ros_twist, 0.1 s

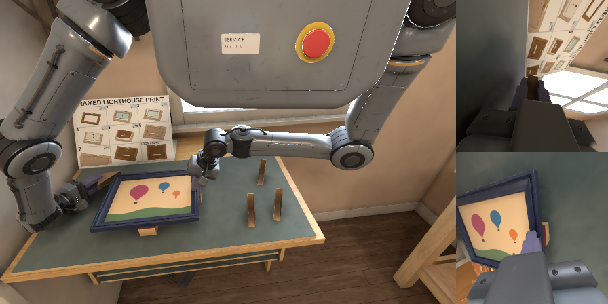R 153 198 79, 11 41 -91, 24 -90 -38, 0. L 186 573 57, 95 -31 -10, 9 -3 100, 21. Base. Camera -409 32 598, 83 7 -55, 7 -100 -2

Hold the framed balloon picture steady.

right_twist: {linear: {x: 0.000, y: 0.000, z: 0.000}, angular: {x: 0.00, y: 0.00, z: 0.00}}
right_gripper: {position: 0.000}
left_twist: {linear: {x: 0.003, y: -0.027, z: 0.004}, angular: {x: 0.01, y: -0.06, z: -0.11}}
left_gripper: {position: 0.017}
cmd_vel: {linear: {x: 0.000, y: 0.000}, angular: {z: 0.00}}
